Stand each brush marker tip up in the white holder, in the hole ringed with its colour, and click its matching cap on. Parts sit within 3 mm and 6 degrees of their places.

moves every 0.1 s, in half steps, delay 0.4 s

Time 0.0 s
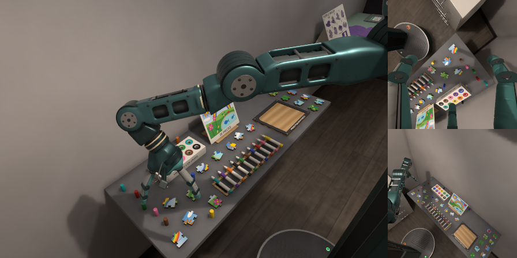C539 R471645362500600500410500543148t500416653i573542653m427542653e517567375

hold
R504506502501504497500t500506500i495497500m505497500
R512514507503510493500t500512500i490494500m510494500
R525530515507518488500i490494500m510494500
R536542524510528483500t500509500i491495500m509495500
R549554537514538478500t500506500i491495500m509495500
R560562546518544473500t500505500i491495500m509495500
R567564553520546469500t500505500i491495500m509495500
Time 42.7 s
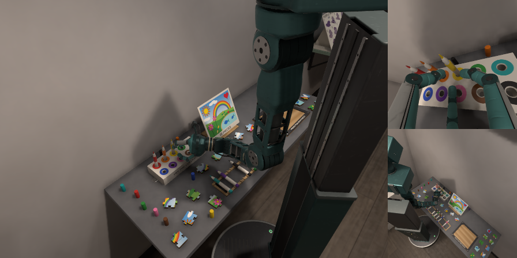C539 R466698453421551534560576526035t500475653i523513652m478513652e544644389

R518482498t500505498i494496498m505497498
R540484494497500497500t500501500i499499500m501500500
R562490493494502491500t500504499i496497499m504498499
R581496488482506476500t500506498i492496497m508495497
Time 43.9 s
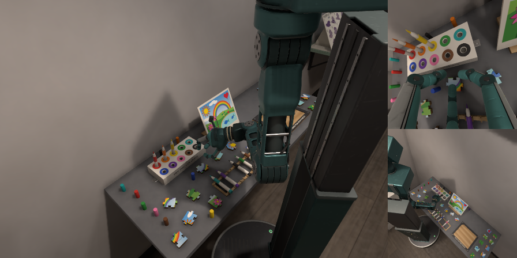C539 R501697448451585521587550501030t500477653i520512653m480512652e542642372

R603512491466512447500
R589514492464512445500
R573516496464512447500
R549520498467510452500
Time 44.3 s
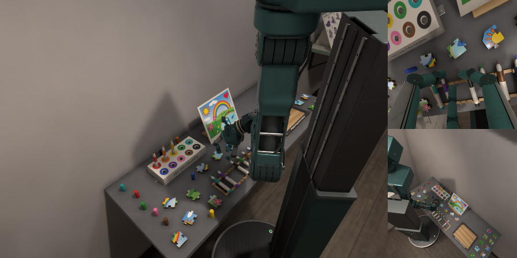C539 R524699445482598503597518485031t500476653i520512652m479512653e540642376

R527522501474508461500
R511522501483504473500
R504520501492502485500
R500512498497500495500
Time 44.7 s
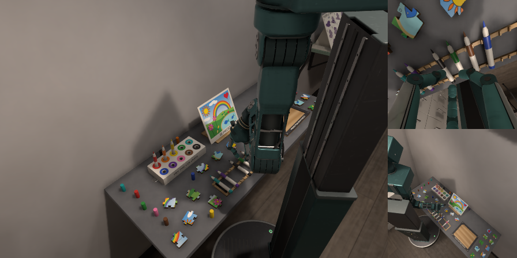C539 R541703443517596478595478478031t500476653i520512652m479512653e542644386

R500504500500500498500
hold
hold
hold
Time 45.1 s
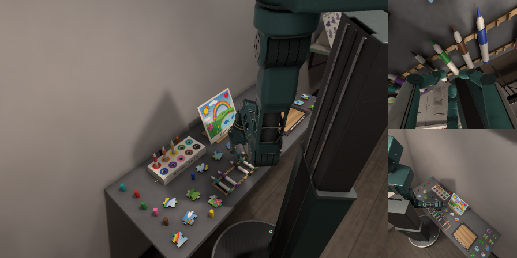C539 R543707442529591469591464478031t500476653i520512652m479512653e543644390

R498510500500502500500
R498520500
R500528500
R500532500
R500530500500502502500
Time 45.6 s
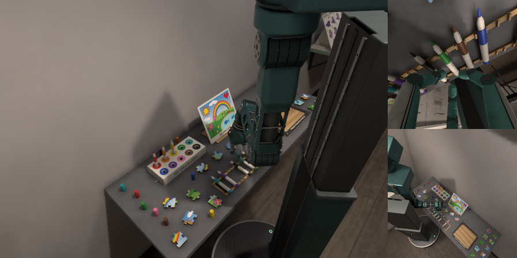C539 R542707443529591469590463478031t500476653i520512652m479512653e543644391

R500524500
R500514500
hold
hold
